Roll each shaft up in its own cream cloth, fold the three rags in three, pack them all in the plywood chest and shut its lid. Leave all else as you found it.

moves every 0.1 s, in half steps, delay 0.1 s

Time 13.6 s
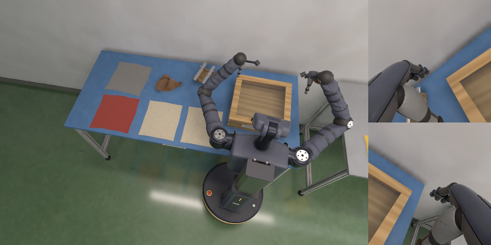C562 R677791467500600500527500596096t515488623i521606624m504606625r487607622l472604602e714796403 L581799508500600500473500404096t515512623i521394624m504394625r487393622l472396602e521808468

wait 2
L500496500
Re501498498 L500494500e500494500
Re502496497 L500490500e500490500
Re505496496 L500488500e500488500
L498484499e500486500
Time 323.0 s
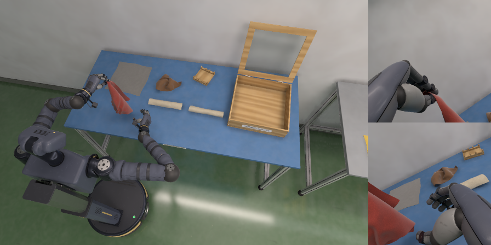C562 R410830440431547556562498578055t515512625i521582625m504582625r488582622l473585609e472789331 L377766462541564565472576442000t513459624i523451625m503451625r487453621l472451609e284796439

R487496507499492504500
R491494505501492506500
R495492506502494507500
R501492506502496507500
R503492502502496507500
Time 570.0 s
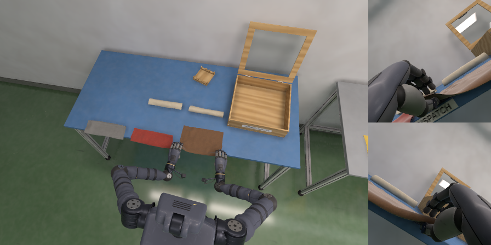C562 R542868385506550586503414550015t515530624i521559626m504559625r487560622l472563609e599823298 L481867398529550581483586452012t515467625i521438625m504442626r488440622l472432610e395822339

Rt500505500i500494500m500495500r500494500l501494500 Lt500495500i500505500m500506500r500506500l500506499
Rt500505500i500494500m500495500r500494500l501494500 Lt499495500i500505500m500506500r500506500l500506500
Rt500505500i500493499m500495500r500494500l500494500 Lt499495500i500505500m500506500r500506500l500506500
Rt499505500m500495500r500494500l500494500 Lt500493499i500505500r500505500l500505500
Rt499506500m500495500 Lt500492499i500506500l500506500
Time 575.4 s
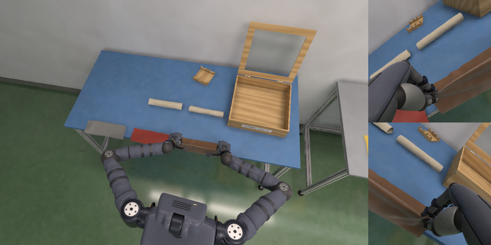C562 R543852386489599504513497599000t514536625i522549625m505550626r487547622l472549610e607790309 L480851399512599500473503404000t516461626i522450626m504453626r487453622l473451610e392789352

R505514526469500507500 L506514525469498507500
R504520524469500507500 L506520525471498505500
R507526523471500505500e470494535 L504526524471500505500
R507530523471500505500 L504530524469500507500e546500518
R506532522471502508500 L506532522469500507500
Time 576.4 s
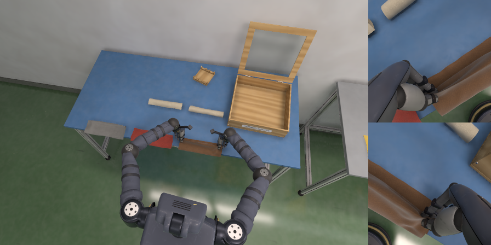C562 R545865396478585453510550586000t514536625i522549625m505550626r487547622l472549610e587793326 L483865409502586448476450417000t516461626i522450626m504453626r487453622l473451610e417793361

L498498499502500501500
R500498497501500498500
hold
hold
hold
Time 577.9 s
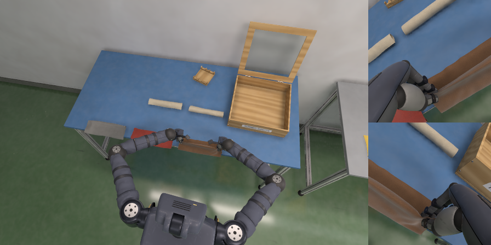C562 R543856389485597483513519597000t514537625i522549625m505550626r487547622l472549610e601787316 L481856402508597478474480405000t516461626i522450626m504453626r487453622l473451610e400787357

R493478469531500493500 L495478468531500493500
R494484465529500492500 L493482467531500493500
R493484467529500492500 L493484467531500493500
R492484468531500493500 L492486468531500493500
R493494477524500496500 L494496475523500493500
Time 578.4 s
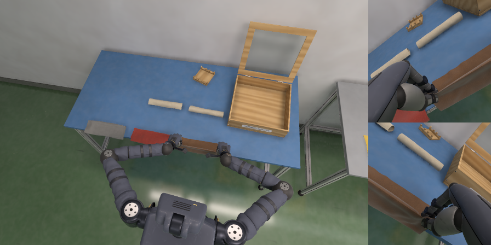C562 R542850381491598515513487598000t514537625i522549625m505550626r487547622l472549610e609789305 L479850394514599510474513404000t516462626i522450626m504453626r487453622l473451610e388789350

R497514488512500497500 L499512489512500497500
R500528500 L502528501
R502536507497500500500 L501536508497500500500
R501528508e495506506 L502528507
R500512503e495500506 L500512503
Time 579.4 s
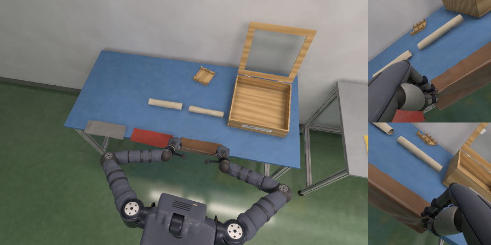C562 R542857381492598519513482598000t514537625i522549625m505550626r487547622l472549610e609793305 L479856394515598514474518405000t516462626i522450626m504453626r487453622l473451610e388794349

hold
hold
hold
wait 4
R503502512486500505500 L503502512486500505500e513480513
R506504528472500506500 L506506528474500508500e524468521
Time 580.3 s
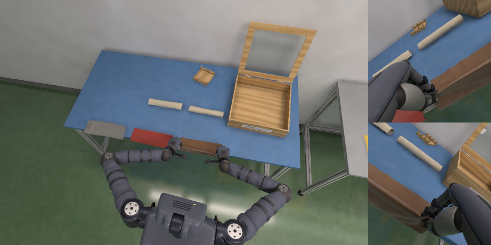C562 R542857381491598515513486598000t514537625i522549625m505550626r487547622l472549610e608793306 L479857394514598510474514404000t516462626i522450626m504453626r488453622l473451610e389792350

R509504535469500507500 L509504535469500507500
R507506533469500507500 L507506533468500505500
R508504532469500507500 L505504532468500505500
R507504531469500507500 L507504531469500507500
R507512531469500507500 L507510531471500508500
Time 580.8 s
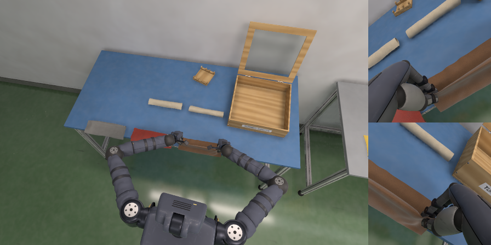C562 R543859389485598486513516598000t514536625i522549625m505550626r487547622l472549610e602787315 L481858402508598481474484405000t516462626i522450626m504453626r487453622l473451610e399787356

R507516531471500508500 L507516531471500508500
R507518531472500506500 L507520531471500505500
R508520529472500506500 L506520528472500506500
R506520528472500506500 L506520528472500506500
R506520525475500506500 L506518525475500506500
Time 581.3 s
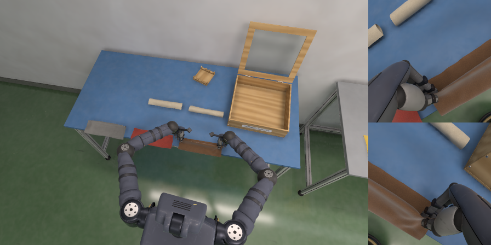C562 R545863397479589460511543589000t514536625i522549625m505550626r487547622l472549610e590791325 L483863410503589455476457413000t516461626i522449626m504453626r487453622l473451610e414790361

R503512515485500503500e463506525 L503512515485500503500
hold
L498500499
hold
hold
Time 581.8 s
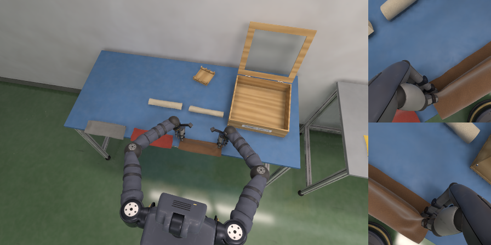C562 R545865398478586454511549586000t514536625i522549625m505550626r487547622l472549610e585791328 L483864411502586449476451416000t516461626i522449626m504453626r487453622l473451610e419792361

R500500503
hold
L500500500
hold
hold
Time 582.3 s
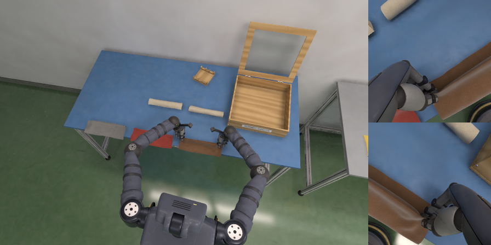C562 R545865399478586454511549586000t514536625i522549625m505550626r487547622l472549610e585791328 L483865411502586449476451416000t516461626i522449626m504453626r487453622l473451610e419792361

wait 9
Rt503521493i498490496m500495497r500501500l500501500 Lt501478492i498509496m500505497r500499500l499499500
Rt502511495i499499499m499502498r500507500l499505500 Lt500488496i499501499m500497499r499493500l498493501
Rt501497499i500512501m499511499r500513501l499514501 Lt500504499i499489501m500488501r500487501l498485501
Rt501489500i500518501m500516500r499519500l499522500 Lt499513499i499484501m500477502r499478502l500484500
Rt501486500i499519500m500517500r500515500l500516500 Lt500515499i499483499m500481501r501484500l501484499
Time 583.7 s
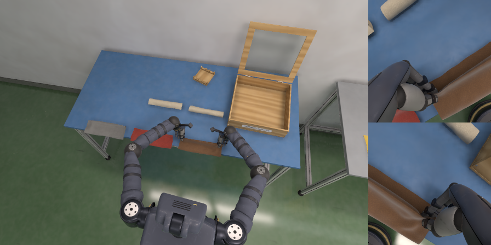C562 R545865399478586454511549586002t514537624i522553626m504556625r487556622l471558610e585791328 L483865411502586449476451416001t515461625i521445627m504446626r487444623l471441611e419792361

Rt500490500i499512499m500510500r501508499l501508499 Li500489498m500489498r501492498l501492499
Ri499504499m500504500r501504500l501502499 Lt500505500i500496499m500498498r501498498l501495499
Lt500501500
hold
hold
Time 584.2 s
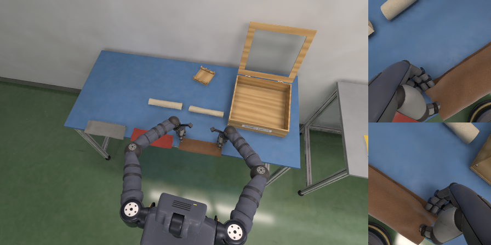C562 R545865399478586454511549586028t515526624i521568625m504569625r488569622l472571609e585791328 L483865411502586449476451416029t515475624i521431625m504431625r488431621l473429609e419792361

Rt500501500
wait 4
L500500497
hold
hold
R503492512 L503490512
R506482528 L506480528
R507476533 L507476533
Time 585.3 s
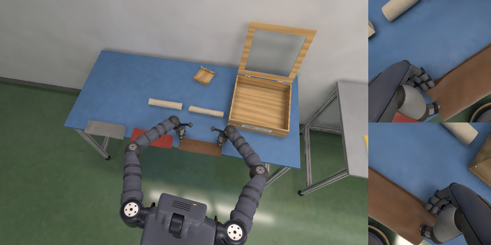C562 R546863401478586454511549586028t515526624i521568625m504569625r488569622l472571609e583791329 L483862414502586449476451416029t515475624i521431625m504431625r488431621l473429609e422791362

R508476529 L507476531
R505470519511500496500 L505468519511500499500e498478503
R502462507522500494500 L502460507524500496500e456466501
R501458498528500494500e550468475 L497458498528500494500
R499460494525500494500 L499460494525500494500
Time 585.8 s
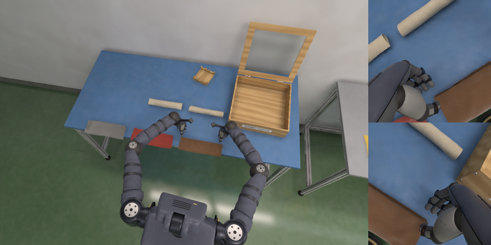C562 R547854406481592465512537592028t515526624i521568625m504569625r488569622l472571609e586786328 L484854419504592461475463410029t515475624i521431625m504431625r488431621l473429609e418785362

R500474497515500497500 L500474497515500497500
R500494500 L500494500
hold
hold
hold
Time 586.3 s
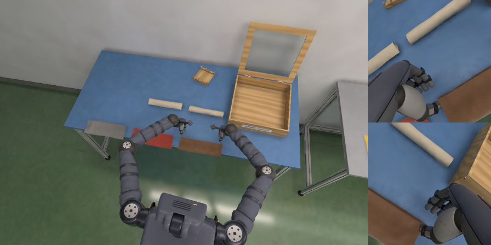C562 R547851406482594472513531594028t515526624i521568625m504569625r488569622l472571609e590783326 L484851419505594467475469408029t515475624i521431625m504431625r488431621l473429609e414783361

hold
R500498497
R498498499 L501500498
R498500499
R498500499 L498498499
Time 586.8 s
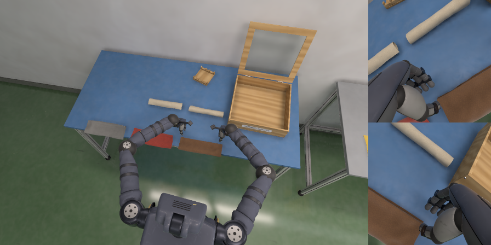C562 R547851406482594472513531594028t515526624i521568625m504569625r488569622l472571609e590783326 L485851419505594467475469408029t515475624i521431625m504431625r488431621l473429609e414783361

hold
hold
R494498485514500498500t500491500i500509500m500509500r500509500l500509500 L502498484514500495500t500508500i500492500m500492500r500491500l500491500
R486496469529498495500t500489500i500511500m500511500r500511500l501509500 L503496467527502491500t500511500i500489500m500489500r500489500l500489500
R481492460534498496500m500509500l501508500 L502494456533502490500
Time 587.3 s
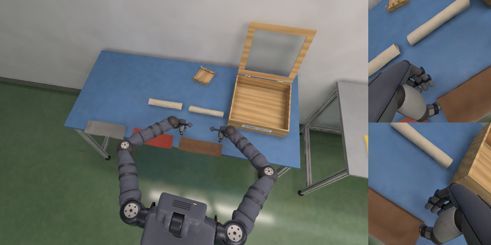C562 R545851403484597482512520597041t515519624i521575625m504576625r487576622l472577609e595782322 L485851416508597477473480406041t515481625i521425626m504425625r488424622l473422609e408782360

R478492460535498497500l500505500 L504492455534502489500t500505500
R481496462534498496500 L505496458533502487500i500499500
R481498465532498497500 L504500460531502489500
R483500466532498497500 L502502461530502491500
R484504465534498496500 L502502461531502489500e472526484
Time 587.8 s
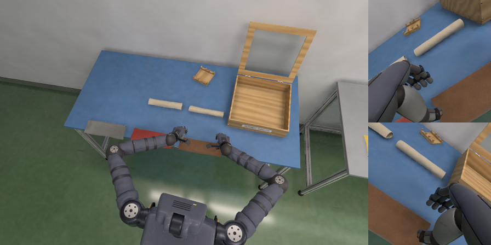C562 R540850394487598513511488599050t515515624i521579625m504579625r487579622l472582609e605786312 L486850405517598507471512405050t515486624i521421625m504420625r488420621l473418609e396786355

R488512463533500493500 L498510460533500490500
R490518464533500493500 L494518462533500493500
R491522465533500493500e508546473 L491522465533500493500
R493524467533500493500 L493522467533500493500
R494526465535500491500 L491524465533500493500
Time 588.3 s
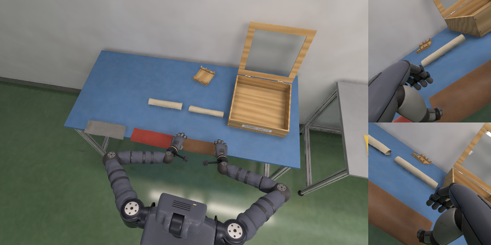C562 R538854386492590544509457590050t515515624i521579625m504579625r487579622l472582609e608798304 L486853396524590537473543414050t515486625i521421625m504420625r488420621l473418609e390798349

R493526464535500491500 L491526465533500493500
R493524464533500490500 L491526465533500493500
R493526467532500492500e489548481 L491526465533500493500e502548478
R493530469533500493500e487546485 L492530468535500494500e508546481
R495536474533502493500e480550487 L494536475533500493500e513550480
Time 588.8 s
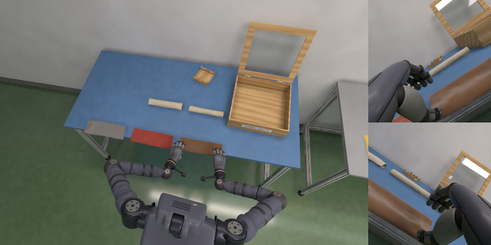C562 R536860377497572570505430572050t515515624i521579625m504579625r487579622l472582609e606812298 L484859387529572563477569432050t515486625i521421625m504420625r488420621l473418609e389812342

R498546483531502493500e475550493 L497546485531500493500e519550482
R499554494526500492500 L498554493528500494500e527548485
R500556500525500494500 L500556500525500494500e531546486
R500554500522500494500 L500552500522500497500e533542487
R498532499514500495500 L501532498514500498500
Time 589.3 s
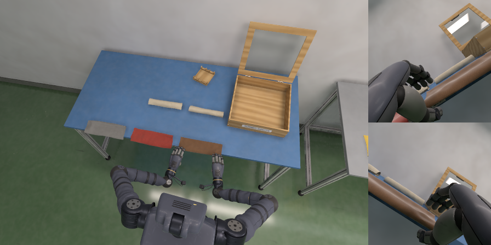C562 R536873375501552585501415552050t515515624i521579625m504579625r488579622l472582609e598825297 L483872386533552579480585452050t515486625i521421625m504420625r488420621l473418609e396824338

R500510500
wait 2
L499500502
hold
L499500502
R502500501 L499502502
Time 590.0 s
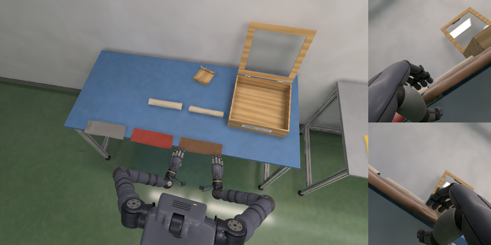C562 R536874375501550586501414550050t515515624i521579625m504579625r488579622l472582609e597826297 L483874386533550580481586454050t515486625i521421625m504420625r488420621l473418609e397826338

hold
hold
hold
R503500510 L503500510
R504500518 L504500521
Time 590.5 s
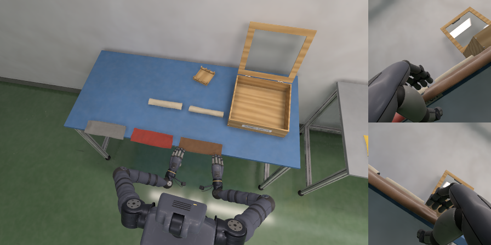C562 R536874376501550586500414550050t515515624i521579625m504579625r488579622l472582609e597826298 L484874387533550580481586454050t515486625i521421625m504420625r488420621l473418609e397826338

R504500524 L504498524
R504500524 L506498522
R504498521 L506500522
R506498522 L506500522
R506500522 L506498522
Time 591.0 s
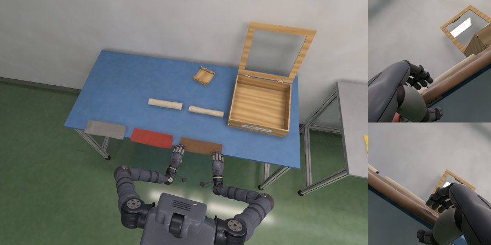C562 R537874382501550586501414550050t515515624i521579625m504579625r488579622l472582609e596825299 L485874393533550580481586454050t515486625i521421625m504420625r488420621l473418609e398825339

R504500521 L504498524
R504498521 L503498522e510494510
R505494519 L504496518
R503488510 L501488508
R501482498 L501480498
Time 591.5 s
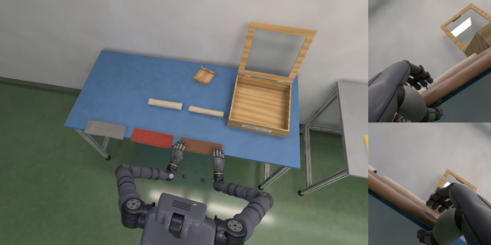C562 R538873388501550586501414550050t515515624i521579625m504579625r488579622l472582609e595825301 L486873399533550580481586454050t515486625i521421625m504420625r488420621l473418609e400824341

R499478492 L498478493
R498478493e509486502 L498478493
R499480502 L500480500
R501482508 L502482507
R502490507 L502490507
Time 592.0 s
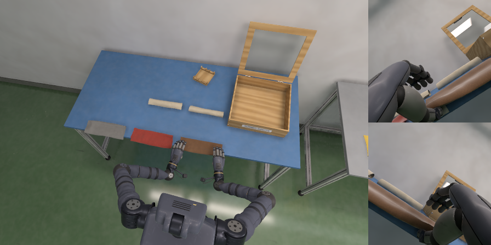C562 R538867387501550586501414550050t515515624i521579625m504579625r488579622l472582609e597821301 L486867398533550580481586454050t515486625i521421625m504420625r488420621l473418609e398821342

R502496501
hold
hold
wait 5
R498500496t500506500i500495500m500495500r500495500l500495500 L499502494t500494500i500505500m500505500r500505500l500506500
R498502493 L499502492
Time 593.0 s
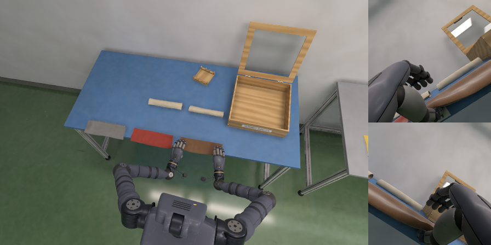C562 R538867387501550586501414550049t515515624i521579625m504579625r488579622l472582609e598821301 L486867398533550580481586454050t515486625i521421625m504420625r488420621l473418609e398821342

Ri500495500m500495500r500494500l500495500 L498502493i500505500r500505500
Rt500504500i500495500m500495500r500494500l500495500 Lt500495500i500505500m500505500r500505500l500505500
Rt500503500i500495500m500495500r500494500l500495500 Lt500496500i500506500r500505500l500505500
Rt500503500i500496500m500495500r500494500l500495500 Lt500496500i500505500m500505500r500505500l500505500
Rt500503500i500496500m500495500r500494500l500495500 Lt500495500i500506500m500505500r500505500l500505500
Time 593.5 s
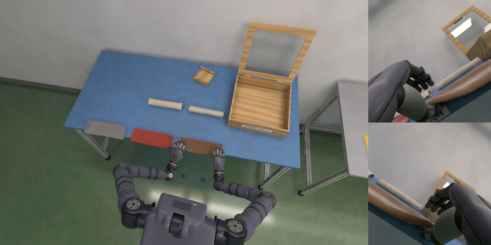C562 R538867387501550586501414550034t515522624i521571625m504571625r488570622l472573609e598821301 L486867397533550580481586454034t515478625i521430626m504428625r488429621l473428609e397821342

Rt500504500i500496500m500495500r500494500l500495500 Lt500495500i500506500r500505500l500505500
Ri500496500m500495500r500494500l500495500 Lt500495500i500506500m500505500r500505500l500505500
Rt500504500i500495500m500495500r500494500l500495500 Lt500495500i500506500m500505500r500505500l500505500
Rt500504500i500495500m500495500r500494500l500495500 Lt500495500i500506500r500505500l500505500
Rt500504500i500495500m500495500r500494499l500495500 Lt500495500i500506500m500505500r500505500l500505500
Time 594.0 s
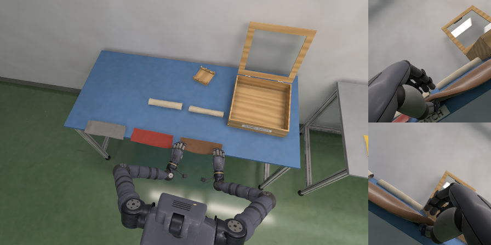C562 R538867387501550586501414550022t515527624i521564625m504563625r488561622l472566609e598821301 L486867397533550580481586454019t515471625i521438626m504436625r488437621l472435609e397821342

Rt500504500i500495500m500495500r500494499l500495500 Lt500495500i500506500m500505500r500505500l500505500
Rt500504500i500495500m500495500r500494500l500495500 Lt500495500i500506500m500505500r500505500l500505500
Rt500505500i500495500m500495500l500495500 Lt500494500i500506500m500505500r500505500l500505500
Rt500505500i500495500m500495500r500495500l501495500 Lt499494500i500507499m500505500r500505500l500505500
Rt500505500i500495500m500495500r500494500l501495500 Lt499494499i500507498m500505500r500505500l500505500
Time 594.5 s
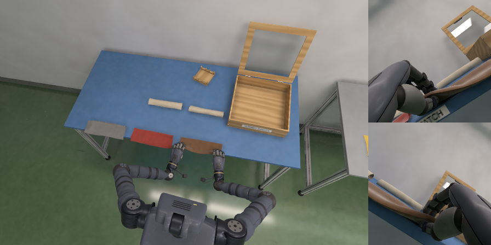C562 R538867387501550586501414550008t515533624i521557625m504555626r487552622l472558609e598821301 L486867397533550580481586454004t516463625i521447626m504443625r488444622l472443609e397821342

Rt500505500i500495500m500495500l500495500 Lt500493499m500505500r500505500l500505500
Rt500505500i500494500m500494500l500495500 Lm500505500r500505500l500505500
Rt500506500i500494499m500495500l500495500 Lt500496499i500502499m500506499r500505500l500504500
Rt500507499i500493498 Lm500507499
Rt500509498i500494498m500496498 Lt500491497i499505498m500502498
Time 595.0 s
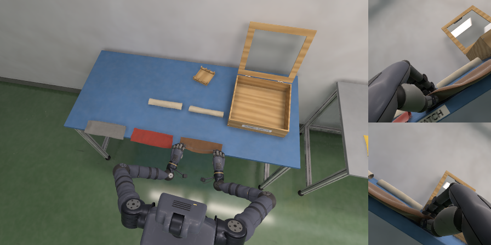C562 R538867387501550586501414550001t515536626i521553626m504550627r487547622l472550609e598821301 L486867397533550580481586454000t515463626i522447626m504449626r488452622l472450609e397821342

Rt501516495i499490497m500494497 Lt501484495i499508497m501503498
Rt502522492i498487495m501492496 Lt502477492i499512496m501504497
Rt502523492i498486495
hold
Lt502478492
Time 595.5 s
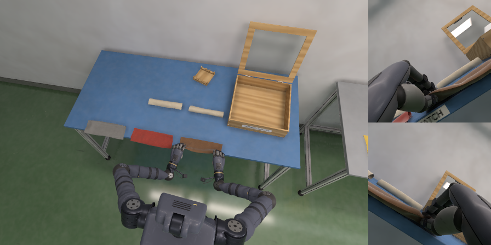C562 R538867387501550586501414550000t516537626i521552626m504550627r487547622l472549609e598821301 L486867397533550580481586454000t515462625i523448626m504448626r488453622l472451609e397821342

R502498501 L502496501i497512495m500506497
R503482510493500502500 L503480510493500502500
R504462518486500505500 L502464520486500502500e488468516
R506454522484500505500 L504454524483500502500
R506454522482500504500 L506454522482500504500
